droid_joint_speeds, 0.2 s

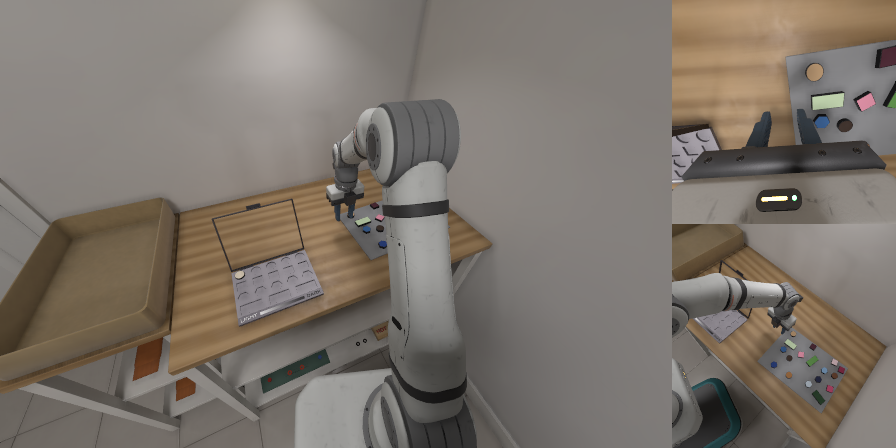R joints -6 29 95 1 55 -13, 612 56 870, 0 1 -100, 31 -95 -1, 37. Torso joints 372. Base. Camera 6 142 1408, 72 -7 -69, -9 -100 0

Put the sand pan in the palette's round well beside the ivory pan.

[0.18, 0.42, -0.57, 0.00, 0.15, -0.18, 0.67, 0.000, 0.000, 0.000, 0.00]
